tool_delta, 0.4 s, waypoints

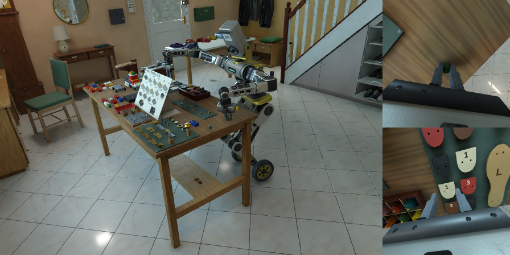R -242 688 2355, 1 100 0, -55 0 84, 42. L 182 794 1669, 14 95 26, 89 -1 -45, 17. Base. Camera 1609, -4 45 89, 100 8 0

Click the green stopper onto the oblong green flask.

R500499500 L504500489501499500483 B500500500
